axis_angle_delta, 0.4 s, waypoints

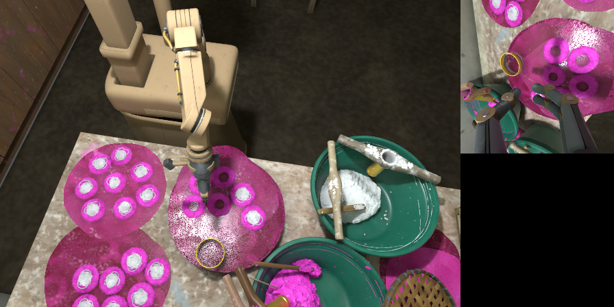R 178 -407 216, 8 -36 -93, -26 89 -36, 16, tips 0 -31 122, 10 -1 118, -10 -1 118. Camera 287 -640 976, -7 41 -91, 99 16 0

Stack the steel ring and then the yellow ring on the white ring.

done
